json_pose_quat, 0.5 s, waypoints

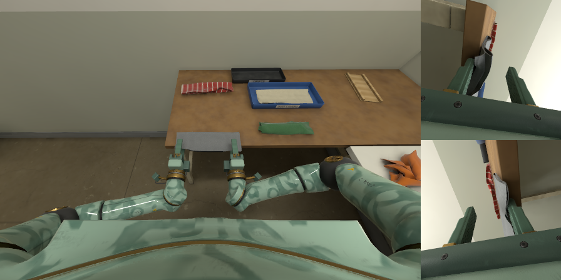R 438 -97 24, 100 0 -6, -6 -2 -100, 50. L 437 126 23, 100 0 -7, 7 0 100, 52. Base. Head 0 58. Camera 140 0 546, 53 0 -85, 0 -100 0
{"right": {"position": [0.438, -0.097, 0.024], "rotation": [0.481, -0.518, 0.510, -0.491], "gripper": 0.050}, "left": {"position": [0.437, 0.126, 0.023], "rotation": [0.483, 0.518, 0.515, 0.483], "gripper": 0.052}, "base": [0.000, 0.000, 0.000], "head": [0.002, 1.012]}

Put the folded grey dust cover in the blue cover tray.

{"right": {"position": [0.440, -0.097, 0.024], "rotation": [0.479, -0.520, 0.512, -0.488]}, "left": {"position": [0.439, 0.126, 0.023], "rotation": [0.482, 0.519, 0.516, 0.481]}, "head": [0.003, 1.012]}
